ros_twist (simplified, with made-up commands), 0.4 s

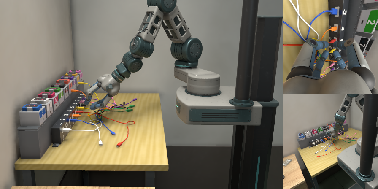R 550 7 86, 71 1 -71, 52 -69 50, 26, tips 0 -22 158, 23 0 157, 0 22 157, -23 0 157. Base. Camera 267 1257 479, 5 -96 -27, -100 -5 0

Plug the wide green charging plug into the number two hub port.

twist: {linear: {x: -0.022, y: -0.013, z: 0.012}, angular: {x: 0.02, y: 0.02, z: -0.25}}
gripper: {position: 0.024}
thumb: {thumb_x: 0.000, thumb_y: 0.004, thumb_z: 0.002}
index: {index_x: 0.000, index_y: 0.000, index_z: 0.000}
middle: {middle_x: 0.000, middle_y: 0.000, middle_z: 0.000}
ring: {ring_x: 0.003, ring_y: 0.000, ring_z: 0.000}
cmd_vel: {linear: {x: 0.000, y: 0.000}, angular: {z: 0.000}}
